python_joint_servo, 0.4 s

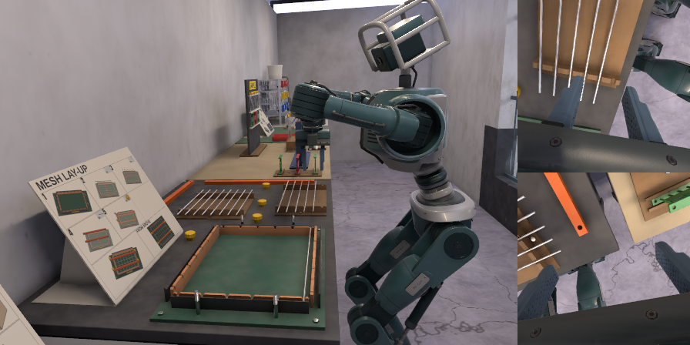R joints 113 82 -97 126 -78 101 -124, 329 -339 161, -1 -1 -100, -19 -98 1, 110. L joints 108 29 -94 123 106 -85 3, 322 60 145, 0 0 -100, -100 -1 0, 44. Torso joints 317. Base. Camera 272 1407 436, 17 -96 -22, -99 -16 -5
right.servo_j([1.974, 1.428, -1.694, 2.202, -1.360, 1.767, -2.158])
right.gripper.move(0.110)
left.servo_j([1.890, 0.499, -1.647, 2.145, 1.847, -1.487, 0.058])
left.gripper.move(0.044)
torso.move(0.317)
base.move(0.000, 0.000, 0.000)

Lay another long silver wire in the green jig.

right.servo_j([1.973, 1.428, -1.695, 2.203, -1.361, 1.765, -2.156])
left.servo_j([1.902, 0.205, -1.612, 1.927, 1.881, -1.480, 0.136])
